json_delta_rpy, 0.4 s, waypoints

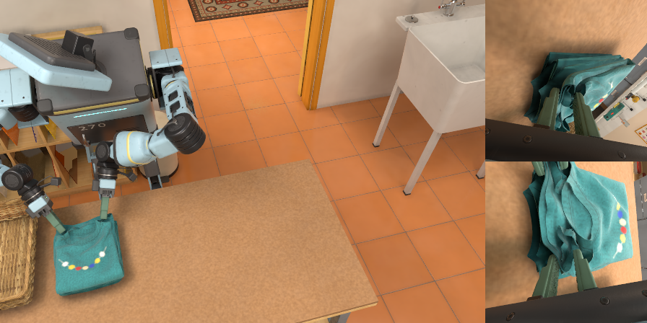R 440 -188 870, 55 41 -72, 73 17 66, 22. L 421 -53 870, 68 -29 -67, 73 18 66, 22. Base. Camera 1325 190 2048, -64 17 -75, 25 97 0

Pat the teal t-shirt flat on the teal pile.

{"right": {"position": {"x": -15.5, "y": -2.5, "z": 0.2}, "rotation": {"roll": -0.6, "pitch": 5.1, "yaw": -0.1}}, "left": {"position": {"x": -14.1, "y": -1.9, "z": -0.2}, "rotation": {"roll": -0.6, "pitch": 5.5, "yaw": -0.5}}, "base": {"forward": 0.0, "left": 0.1, "turn_left": 0.0}}
